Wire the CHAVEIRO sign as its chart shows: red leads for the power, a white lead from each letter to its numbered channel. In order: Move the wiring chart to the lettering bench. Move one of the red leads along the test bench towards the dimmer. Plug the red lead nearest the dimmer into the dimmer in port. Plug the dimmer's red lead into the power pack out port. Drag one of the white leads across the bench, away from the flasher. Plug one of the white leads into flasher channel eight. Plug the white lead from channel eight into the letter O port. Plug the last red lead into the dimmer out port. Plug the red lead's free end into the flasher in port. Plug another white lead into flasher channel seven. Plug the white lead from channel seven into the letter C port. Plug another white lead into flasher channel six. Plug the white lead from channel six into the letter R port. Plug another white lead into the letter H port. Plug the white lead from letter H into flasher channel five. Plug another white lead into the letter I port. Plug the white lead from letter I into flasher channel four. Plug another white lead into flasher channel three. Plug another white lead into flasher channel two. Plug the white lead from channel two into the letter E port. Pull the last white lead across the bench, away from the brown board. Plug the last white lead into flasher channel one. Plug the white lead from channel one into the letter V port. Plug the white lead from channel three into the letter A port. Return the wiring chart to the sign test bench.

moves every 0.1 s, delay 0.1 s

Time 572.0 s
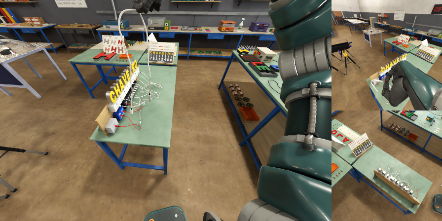C545 R478511343448583480459496591000t518537606i519551608m506544566r490542559l479541554e574526308 E489546

B505476530
B507473534
B508470539
B508467543
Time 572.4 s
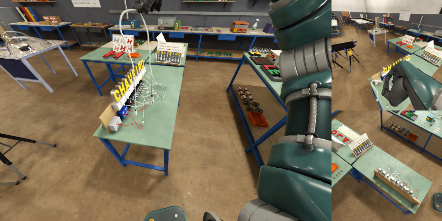C545 R478511343448583480459496591000t518537606i519551608m506544566r490542559l479541554e573526308 E489546

B509463547
B510460551
B511457554
B512455557
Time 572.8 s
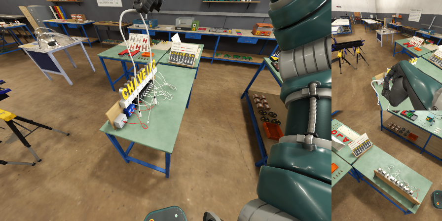C545 R478511343448583480459496591000t518537606i519551608m506544566r490542559l479541554e574526308 E489546

B512453560
B513452562
B513451564
B514449565
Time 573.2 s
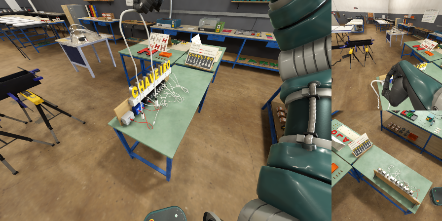C545 R478511343448583480459496591000t518537606i519551608m506544566r490542559l479541554e573526308 E489546

B514448566
B514448567
B514448567
B514448567
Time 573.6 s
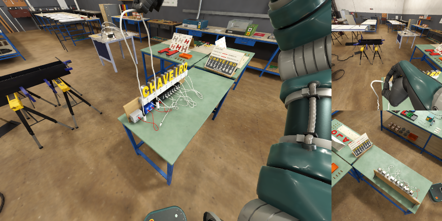C545 R478511343448583480459496591000t518537606i519551608m506544566r490542559l479541554e573526307 E489546

B514449566
B513450564
B513451563
B513453561
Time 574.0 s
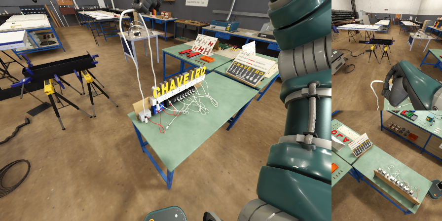C545 R478511343448583480459496591000t518537606i519551608m506544566r490542559l479541554e573526307 E489546

B512455558
B511457555
B510459552
B510462549
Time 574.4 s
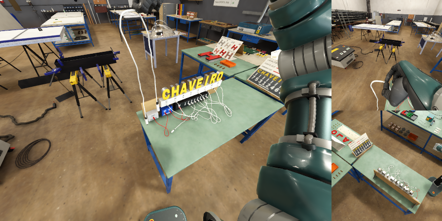C545 R478511343448583480459496591000t518537606i519551608m506544566r490542559l479541554e573525307 E489546

B509465545
B508468541
B506471536
B505475531
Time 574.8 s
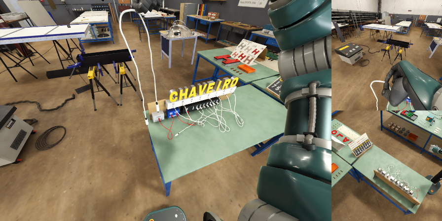C545 R477511343448583480459496591000t518537606i519551608m506544566r490542559l479541554e573525307 E489546

B505479526
B504484521
B503488516
B502492511
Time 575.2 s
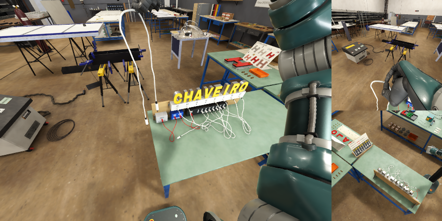C545 R477511343448583480459496591000t518537606i519551608m506544566r490542559l479541554e572525307 E489546

B501495506
hold
hold
hold
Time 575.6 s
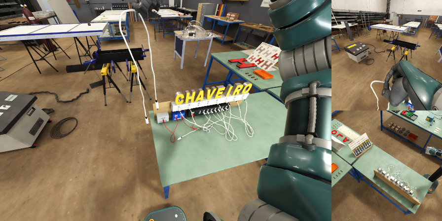C545 R477511343448583480459496591000t518537606i519551608m506544566r490542559l479541554e573525307 E489546

hold
hold
hold
hold
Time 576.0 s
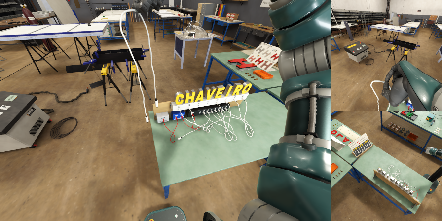C545 R478511343448583480459496591000t518537606i519551608m506544566r490542559l479541554e573526307 E489546

hold
hold
R512506497
R527513497
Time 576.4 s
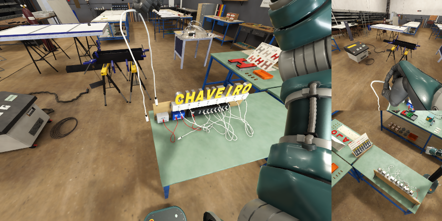C545 R478511343448583480459496591000t518537606i519551608m506544566r490542559l479541554e573526307 E489546

R537517497
R539519496
R537519496
R536519497500501499500
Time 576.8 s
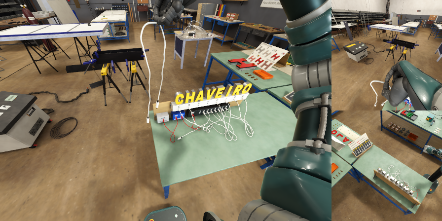C545 R492518342448583480459496591000t518537606i519551608m506544566r490542559l479541554e585534302 E489546

R537519497501502498500e530518477
R539519496501504498500e530515473
R540519496500505497500
R539519497500505497500
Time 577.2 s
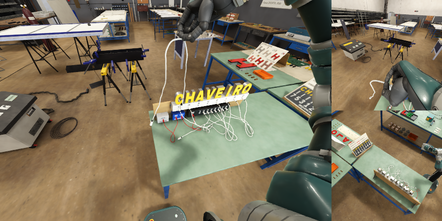C545 R509526341449584483462496592000t518537606i519551608m506544566r490542559l479541554e597541292 E489546

R538519497501505497500
R538520497501505497500
R539519497501506497500
R539519497500506497500
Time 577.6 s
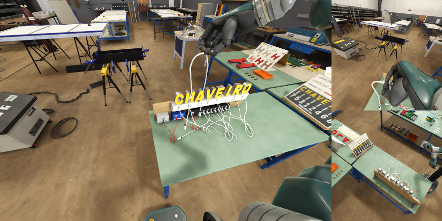C545 R526535340451586487469496595000t518537606i519551608m506544566r490542559l479541554e606548280 E489546

R539518497500505497500
R539519497501505497500
R538520497501506497500
R538520497500506497500
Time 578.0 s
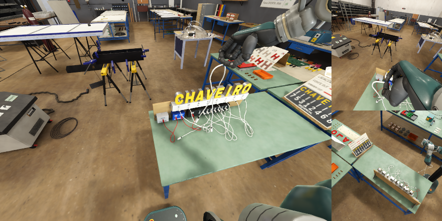C545 R544544339453588492477497597000t518537606i519551608m506544566r490542559l479541554e612553267 E489546

R537522497500506497500
R534525497501506497500
R528531497501506496500e507507468
R521536498500506496500e505506471
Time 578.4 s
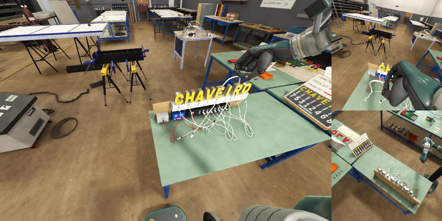C545 R560554339456590496486497599000t518537606i519551608m506544566r490542559l479541554e616556253 E489546

R512540498500506497500e504505473
R506543498500506497500e503503475
R502544498500506497500e502501479
R500544499500506497500e501499482
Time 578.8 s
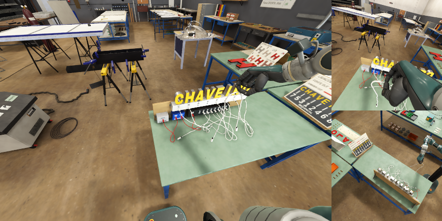C545 R567571338460592500494498600000t518537606i519551608m506544566r490542559l479541554e617558242 E489546

R500544499500506497500e501499485
R500544499500506497500t500505498i501495497m500500499r500500499l500500499e501499488
R503544500500506498500m500500498r500500498l500501498e501500491
R505543500500506498500t500506497i501494496
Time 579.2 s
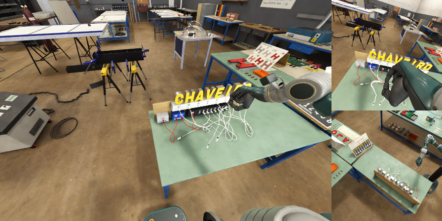C545 R568591338464593503503498600000t518537606i519551608m506544566r490542559l479541554e617558236 E489546

R510542501500506497500m500500498r499501498
R515541502500506497500l500500499
R520539502500506497500m500501499
R523536503500506497500m500501499r500500499
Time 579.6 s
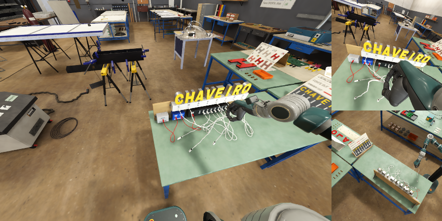C545 R573610339467594505511499599000t518538607i519551608m507544564r490543557l478541552e617557235 E489546

R525535503500506497500t501507497
R526535503499506497500t501507496i502493495
R526535504499506497500
R525535504500505497500
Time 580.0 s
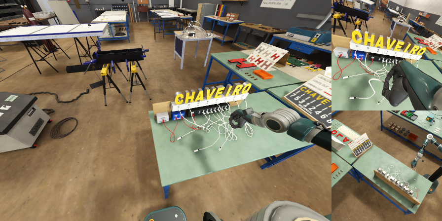C545 R584626341471596507520499598000t518538607i519551608m507545563r490543556l478541551e617556237 E489546

R525535504500505497500i502493496
R526534503499506497500
R526535503499506497500
R526535504500506498500
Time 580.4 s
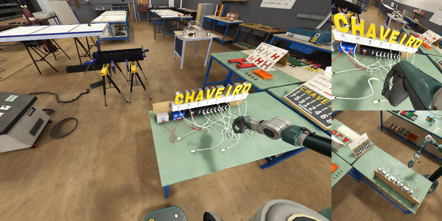C545 R596641342476597508527499596000t518538607i519551608m507545563r490543556l478541551e617556242 E489546

R526535504500506498500
R526534503499506497500
R525534503499506497500
R525535503499506497500
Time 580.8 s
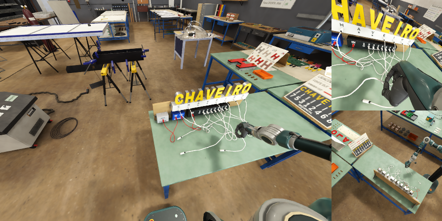C545 R608657344479597508535500594000t518538607i519551608m507545563r490543556l478541551e616559251 E489546

R526535503499505497500
R525531503499505497500
R515519501
hold
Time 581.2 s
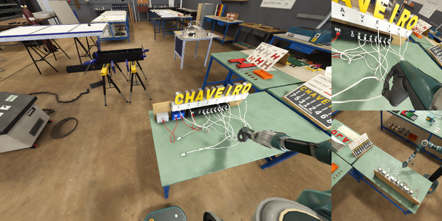C545 R619672346484598508542500591000t518538607i519550608m507545563r490543556l478541551e614564262 E489546

Rt500506497i501494496r500501499
R499498498t500504498i501496497
Ri501497498m500499502r500500501l501500501
Rr500499502l501500502
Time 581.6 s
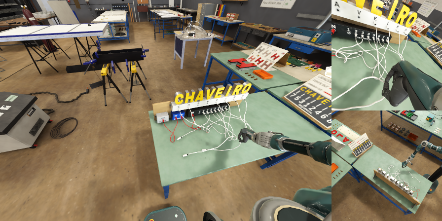C545 R621673346484598508543499590000t518538607i519551608m507545563r490543556l478541551e613565263 E489546

Rm500499503r500499503
Rl500499502
R499498499
Rm500500501
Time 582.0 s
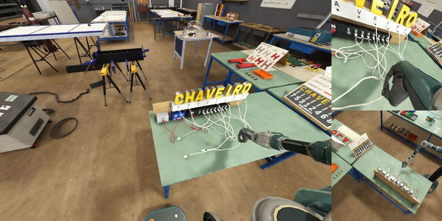C545 R621673346484598508543499590000t518538607i520551608m507544566r490542559l479541553e613565263 E489546

hold
R499499498
hold
hold
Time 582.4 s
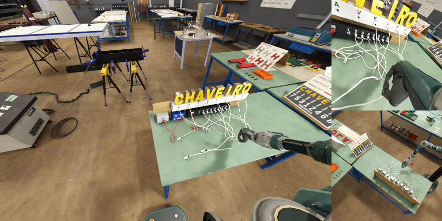C545 R621673346484598508543499590000t518538607i520551608m507544567r490542559l478540554e613565263 E489546

R510513501499503499500
R522528503499505498500
R527535504498505498500
R527535503498505498500i500496497
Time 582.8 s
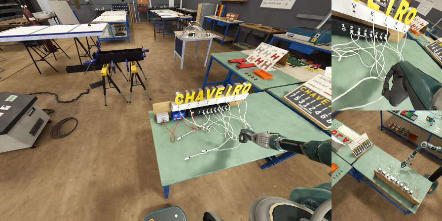C545 R626679347486599508547499588000t518538607i520551608m507544567r490542559l478540554e612569267 E489546

R524531505500504498500t500505497i500495497m500500499r500500499l501501499
R523530502m500500498
R521527502t501506497i502494496m500500497r500501498l500501498
R517522502t501507496r500501498e472545514
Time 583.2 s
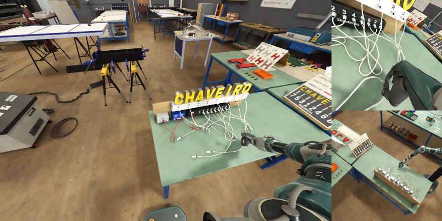C545 R637694348487599507551501586000t517538607i519551608m507544566r490542558l479541553e605584275 E489546

R509512501i501493495m500501498
Ri498494496l500500499
Ri497495497r500500499
Rt498505498i497496498
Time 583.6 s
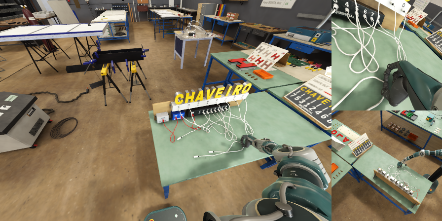C545 R642701349488599507551500586000t520537607i523550608m507545563r490543557l478541552e598595278 E489546

R499498498500500499500t499504498i498497498m500499502r500499501l501500501
Rr500499502
Rm500500502
R498499498t500500499i500501499m500500502r500499502l501499502
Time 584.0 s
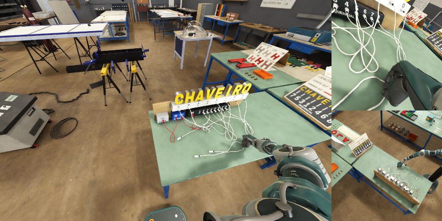C545 R642701349488599507551500586000t517537607i519551608m507544564r490542557l478541552e598595279 E489546

R498500498t500495500i499509499m500497504r500500504l501498503
R498501498t500491501i498513500m500500506r500499504l500499504
R499497497i498512500m500500504l500499503
R502481495t500495500i499507500m500500503r500500502
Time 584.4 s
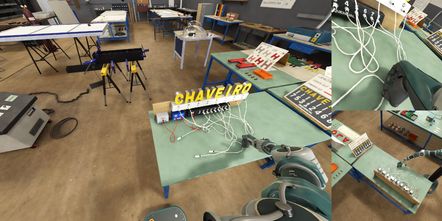C545 R642701349488599507551500586002t517534607i518558608m507542568r490541561l479540555e597596279 E489546

R506465493m499500504r500500502l500500502
R510459491l500500502
R510460490r500500502
R510464490r500500502l500500502
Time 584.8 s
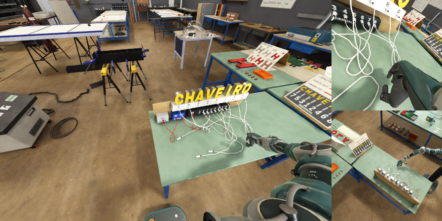C545 R645690347489599507551500586010t517529607i517565608m506543573r490541564l479539558e605583275 E489546

R509471491
R505483495r500499501
hold
hold
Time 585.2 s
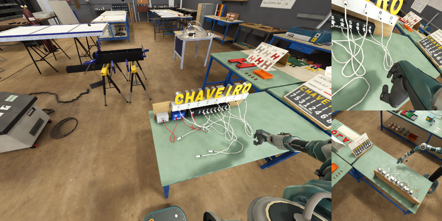C545 R649678344489599507551499586011t517529607i517566608m506543574r490541566l478539560e610572270 E489546

hold
hold
hold
R498497498
hold
